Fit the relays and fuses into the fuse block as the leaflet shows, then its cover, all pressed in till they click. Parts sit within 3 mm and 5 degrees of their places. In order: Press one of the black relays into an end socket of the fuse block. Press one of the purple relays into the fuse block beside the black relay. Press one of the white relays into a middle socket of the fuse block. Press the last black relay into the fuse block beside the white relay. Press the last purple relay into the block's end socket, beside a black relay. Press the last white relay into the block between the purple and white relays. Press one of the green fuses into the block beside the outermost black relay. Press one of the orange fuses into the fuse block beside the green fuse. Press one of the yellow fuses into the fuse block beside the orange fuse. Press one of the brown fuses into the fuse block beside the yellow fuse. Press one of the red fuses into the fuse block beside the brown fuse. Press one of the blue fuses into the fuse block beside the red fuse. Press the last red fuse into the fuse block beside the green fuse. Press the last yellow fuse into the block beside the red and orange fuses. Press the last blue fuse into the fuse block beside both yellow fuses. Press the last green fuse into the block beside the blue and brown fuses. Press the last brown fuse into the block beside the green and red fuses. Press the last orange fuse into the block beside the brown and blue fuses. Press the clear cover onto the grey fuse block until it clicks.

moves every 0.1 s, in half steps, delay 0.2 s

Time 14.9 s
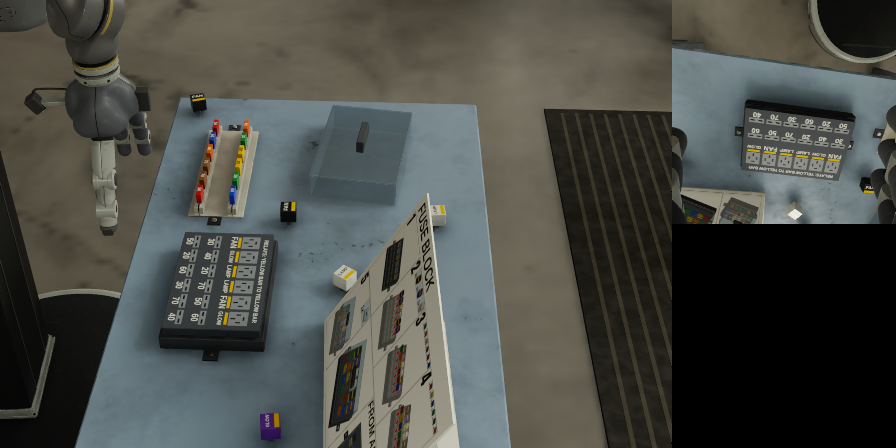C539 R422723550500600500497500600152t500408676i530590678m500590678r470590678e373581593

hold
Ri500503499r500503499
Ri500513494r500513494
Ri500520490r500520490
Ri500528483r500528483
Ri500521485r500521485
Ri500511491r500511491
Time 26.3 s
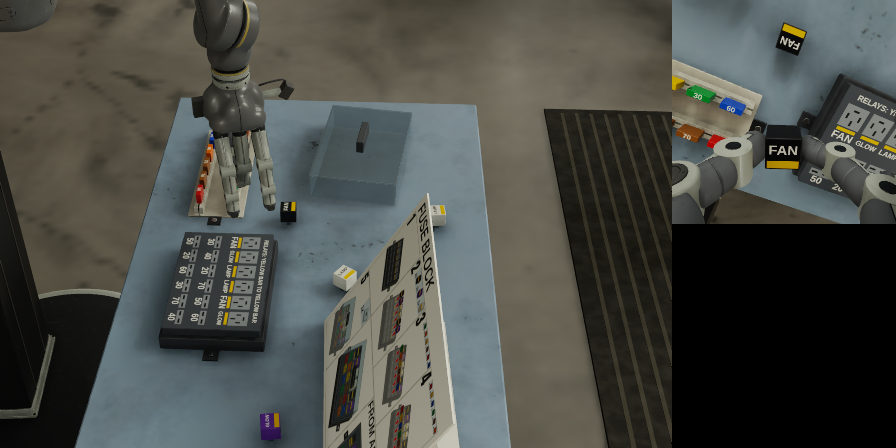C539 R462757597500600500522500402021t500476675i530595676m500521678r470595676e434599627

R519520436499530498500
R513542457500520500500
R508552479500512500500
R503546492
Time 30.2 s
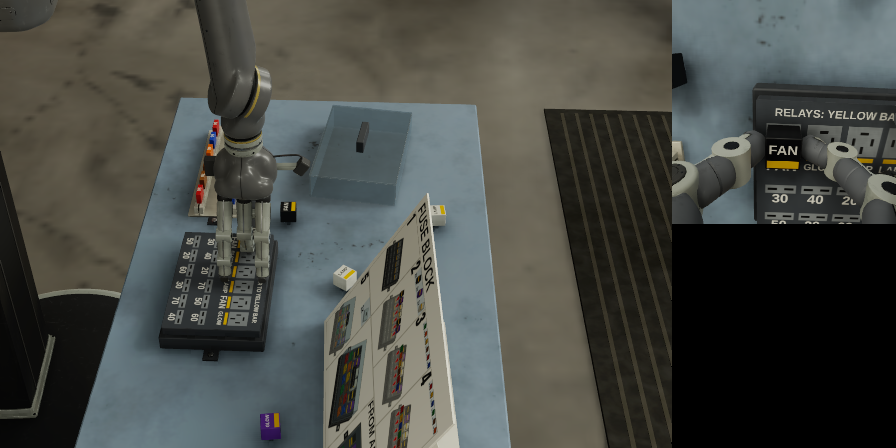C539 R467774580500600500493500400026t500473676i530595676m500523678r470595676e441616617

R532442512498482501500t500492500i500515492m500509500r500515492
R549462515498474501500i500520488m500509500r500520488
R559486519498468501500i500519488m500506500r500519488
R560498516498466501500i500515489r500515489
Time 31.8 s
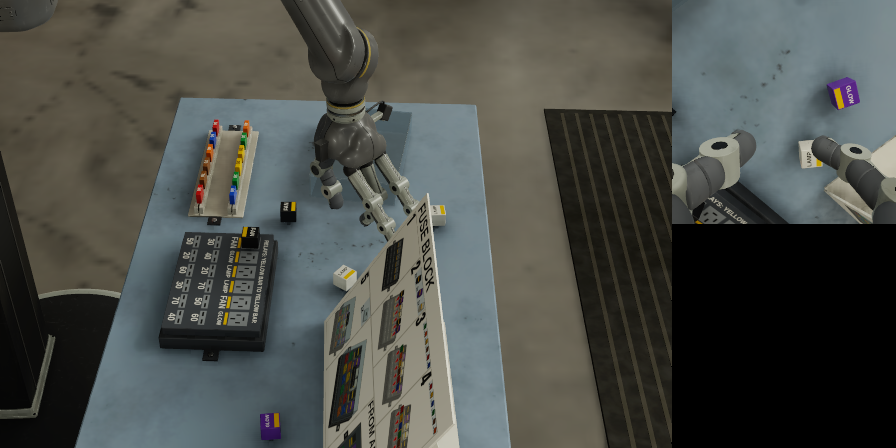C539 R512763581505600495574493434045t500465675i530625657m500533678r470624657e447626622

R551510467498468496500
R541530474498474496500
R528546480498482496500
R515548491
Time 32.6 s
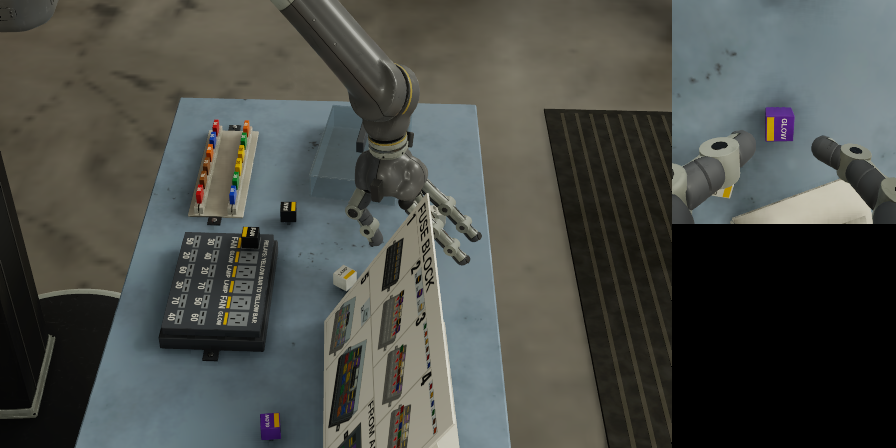C539 R526774572509599496591490460045t500465675i530625657m500533678r470624657e449647613

hold
R500502500
R502514499
R503528501500498500500
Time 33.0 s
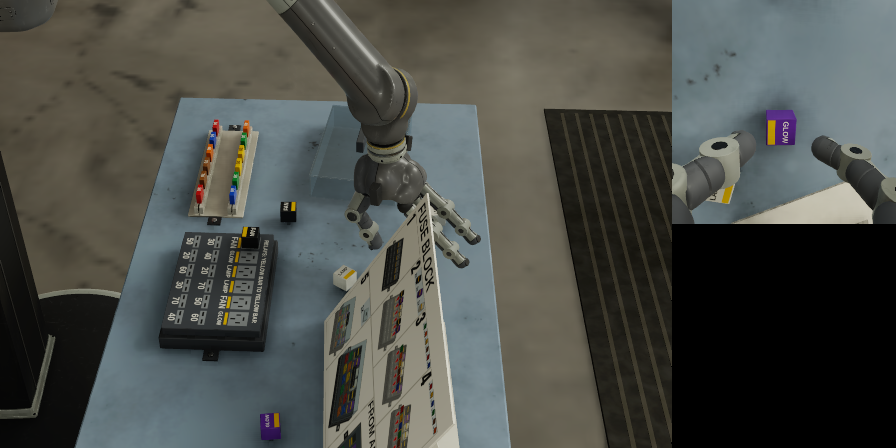C539 R526774573510599496591489460045t500465675i530625657m500533678r470624657e449647613

R501536502
R503532501500498500500
R500520500
R500506500
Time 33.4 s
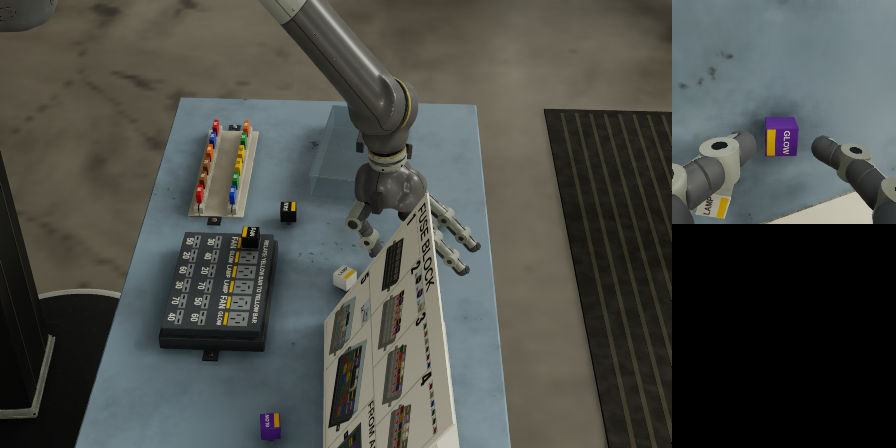C539 R527780573509599496592490461045t500465675i530625657m500533678r470624657e450654613

hold
hold
Rt500508500m500492500
Rt500511500m500488500
Rt500511500m500488500
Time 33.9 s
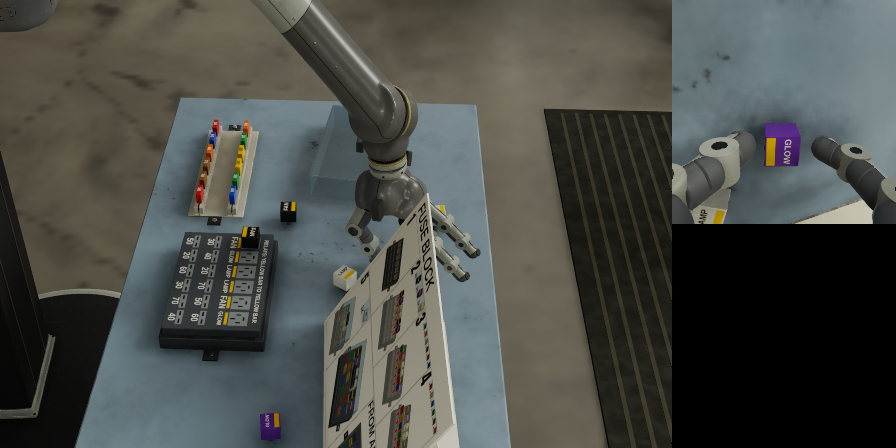C539 R527782573509599496592490462045t500465675i530625657m500533678r470624657e450654613

Rt500502500m500496499
Rt500509497i500495504m500486495r500496504
Rt500517494i500493506m500474489r500493506
Rt500523491i500492506m500467485r500493506
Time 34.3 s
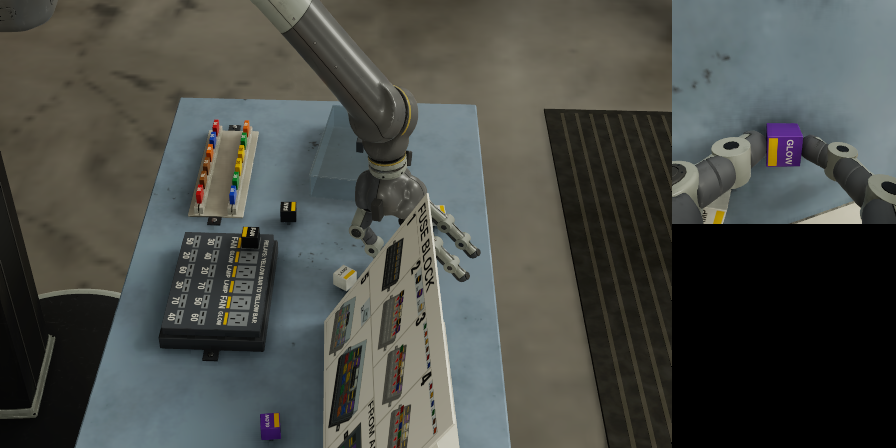C539 R527782573510599496592490462026t500474676i530624657m500523678r470624657e450654613

Ri500492506m500469485r500492506
Rt500523491i500492506m500468485r500492506
Ri500492505r500492506
Ri500492505r500492505
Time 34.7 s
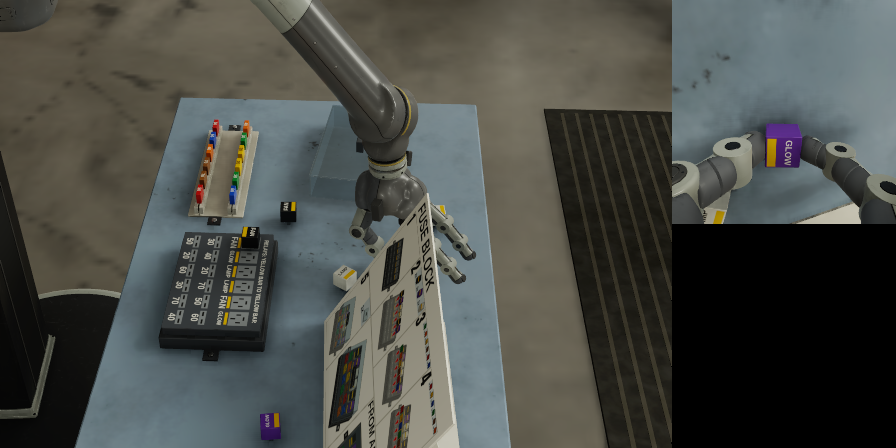C539 R527782573509599496592490462021t500475675i530615664m500520677r470615665e450655613

Ri500492505r500492505
Ri500492505
Ri500492505r500494504
Ri500491504
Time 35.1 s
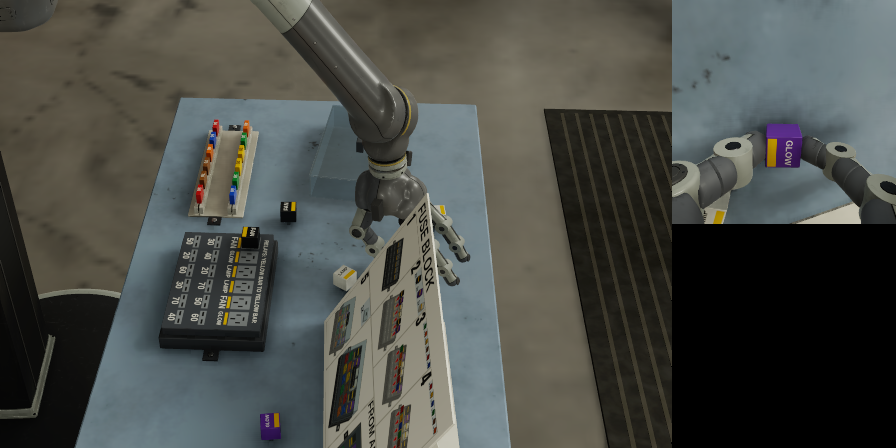C539 R527782573509599496592490462021t500476675i530605671m500520677r470606671e450655613

hold
R500490500i500496502r500500499
R500472500
R500448500r500500499
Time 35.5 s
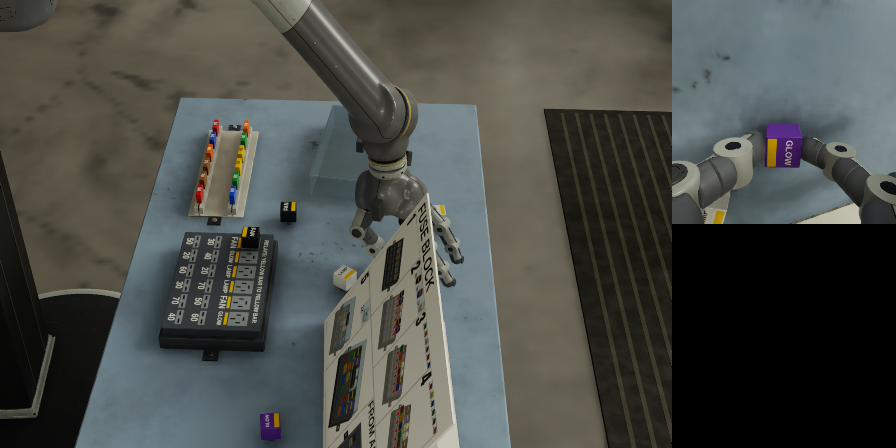C539 R527782573509599496592490462021t500476675i530595676m500520677r470601674e450654613

R500428500r500496502
R493418499r500494503
R479418499501496502500
R455434499501492502500
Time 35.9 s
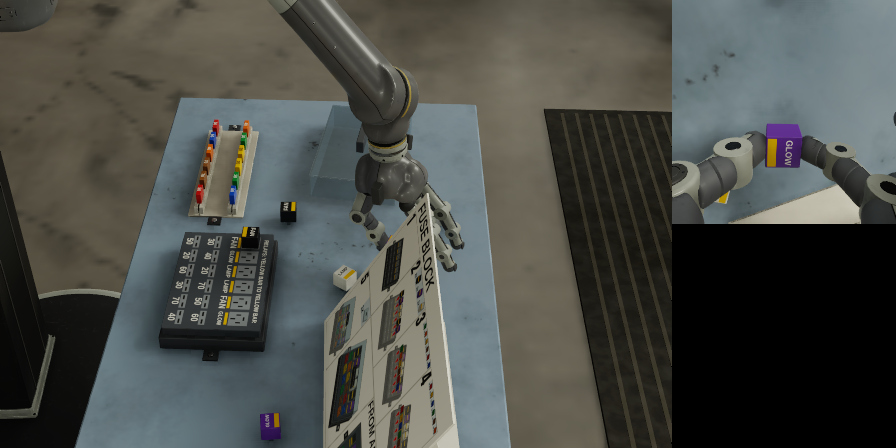C539 R527769573510599496592489462021t500476675i530595676m500520677r470599674e449641614

R426460497500488500500
R404482498501486502500
R397494497501486502500
R397500497503484501500
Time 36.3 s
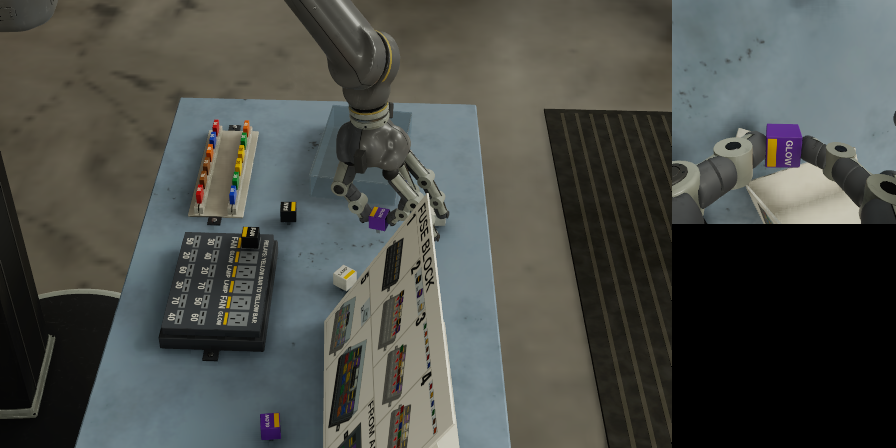C539 R514757572511599496594489468021t500476675i530595676m500520677r470595676e441621612

R397500497501484502500
R395500498501484502500
R395500498501484502500
R399504496501484502500
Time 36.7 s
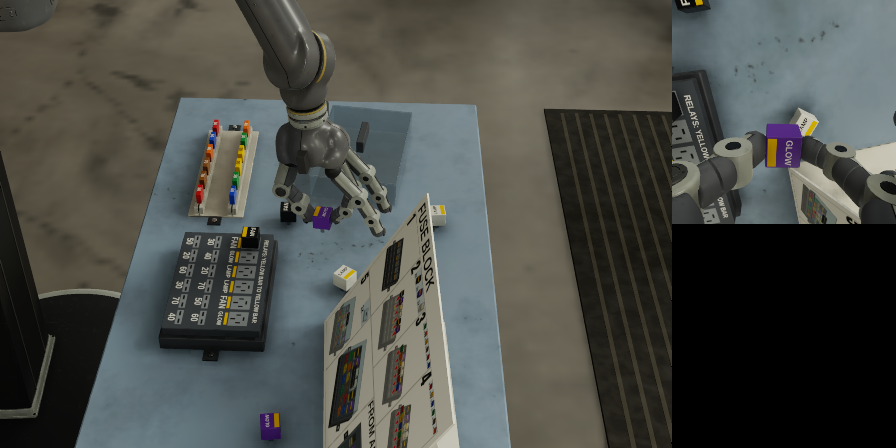C539 R491757572511599497597489480021t500476675i530595676m500520677r470595676e431609605

R406512497501486502500
R424526498501490502500
R458544500501494502500
R482554499
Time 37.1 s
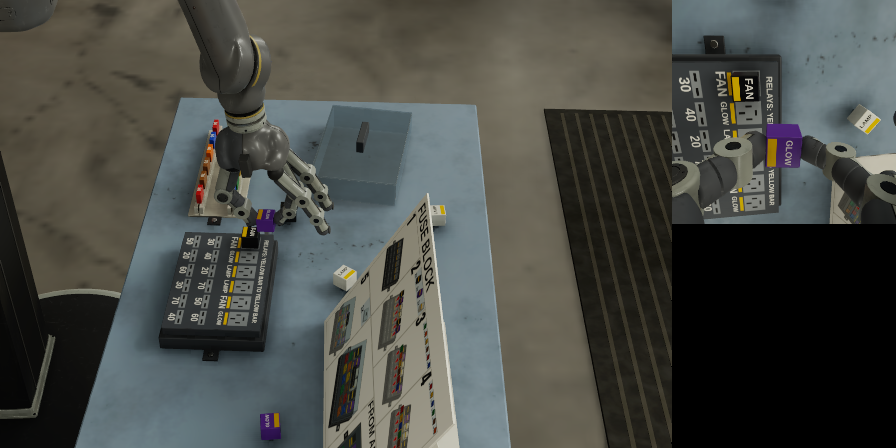C539 R469759571511599499599489492021t500476675i530595676m500520677r470595676e421604598

R496548500
R500530500500500500500
R500512500
hold
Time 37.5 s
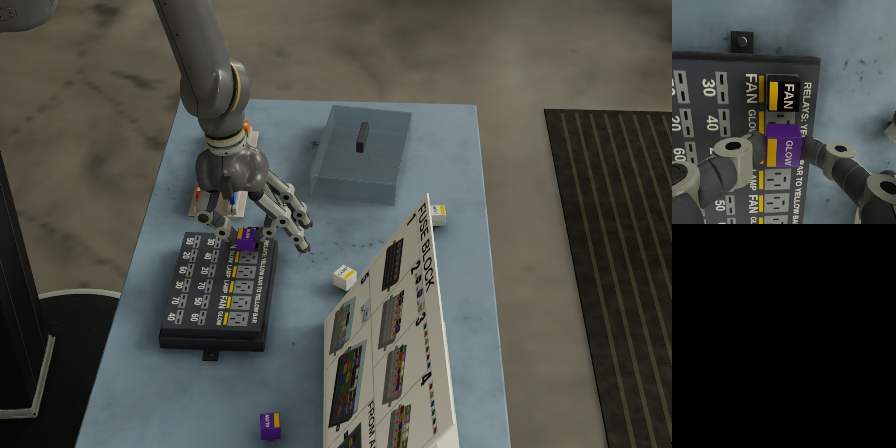C539 R466769571510599499599490494021t500476675i530595676m500520677r470595676e424611594

hold
R499502503
R500506504
R499508503
R500508500
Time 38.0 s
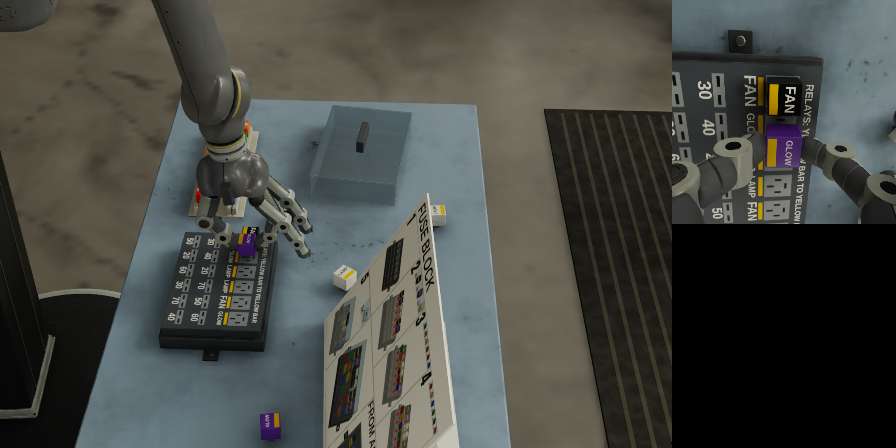C539 R466770571510599499599490494021t500476675i530595676m500520677r470595676e424612594

R500508500
R500508500
R500506500
Rt500523490m500469486r500499500
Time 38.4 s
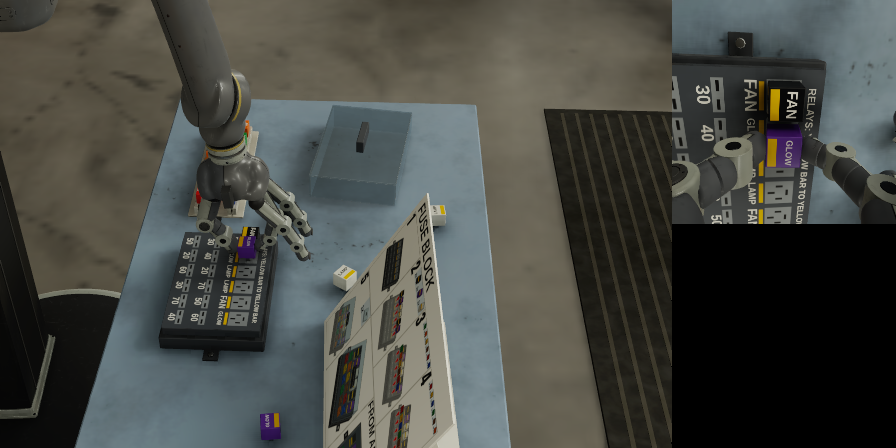C539 R466772572510599499599490494021t500476675i530595676m500520677r470595676e425613593

hold
hold
R500508500
R500514500
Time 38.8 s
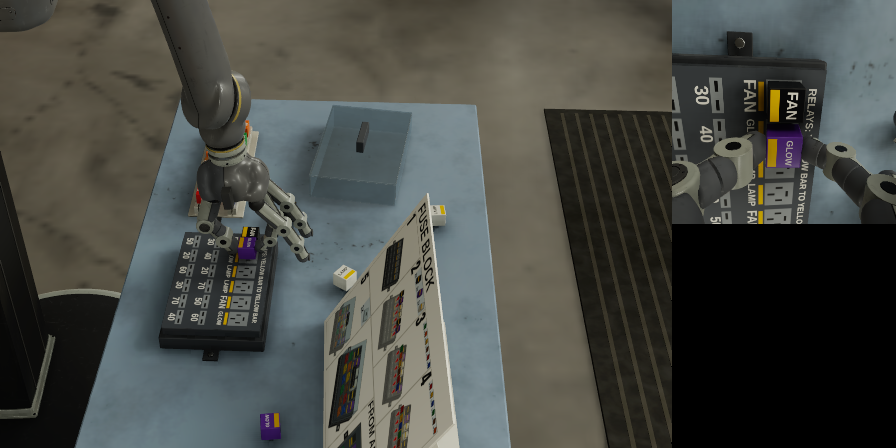C539 R466773572510599499599490494021t500476675i530595676m500521677r470594676e425613593

R500518500
R500520500
R501522502
R501522502
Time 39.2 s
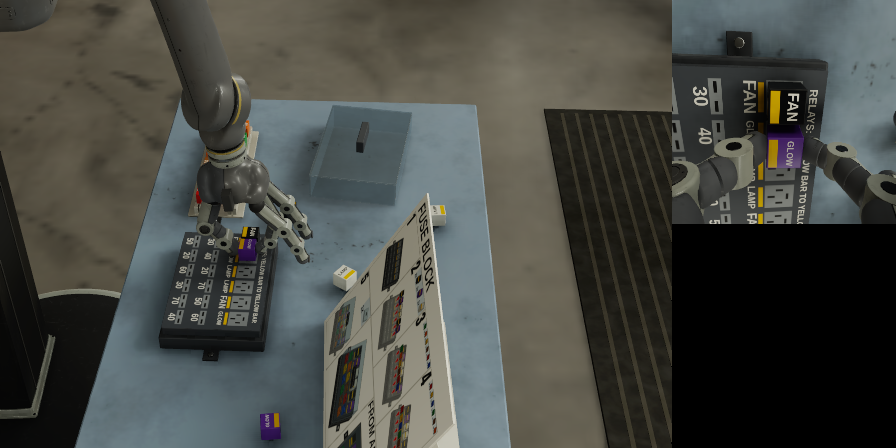C539 R466774572511599499599489494021t500477674i530595676m500521677r470594676e426615593

R500520500t500521492m500466485
R500518500
R500510500
R500504500
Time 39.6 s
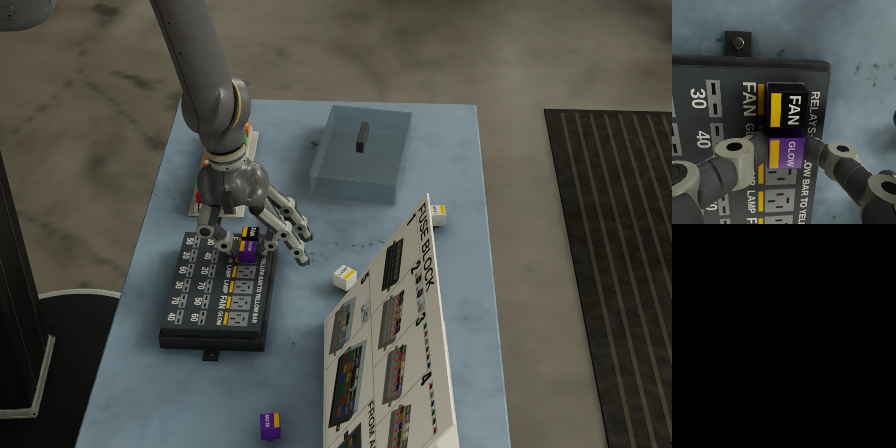C539 R466775572511599499599489494021t500477674i530595676m500522677r470594676e426615593

R500498500
R500496500
R498496501
hold
